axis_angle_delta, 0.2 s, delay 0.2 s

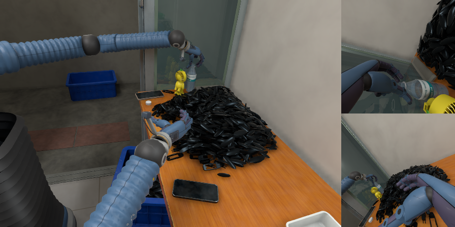R 760 -67 184, -3 98 -17, 100 3 0, 113, tips 15 -23 140, 23 106 143, 6 106 142, -11 107 137. L 1049 463 172, 16 42 -89, -98 0 -18, 49, tips 15 -10 144, 24 -74 142, 7 -73 142, -9 -31 71. Camera 596 -706 617, 23 81 -54, 97 -24 5

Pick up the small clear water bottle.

right position: 0.1 0.0 0.0; rotation: -0.79 0.61 -0.11 0.1; gripper: 11.3; thumb: 0.0 0.0 0.0; index: 0.0 0.0 0.0; middle: 0.0 0.0 0.0; ring: 0.0 0.0 0.0
left position: 0.0 0.4 -0.3; rotation: -0.25 0.64 0.73 0.3; gripper: 3.3; thumb: 0.0 -0.8 0.0; index: 0.0 1.0 0.0; middle: 0.0 1.0 0.0; ring: 0.1 0.0 0.0
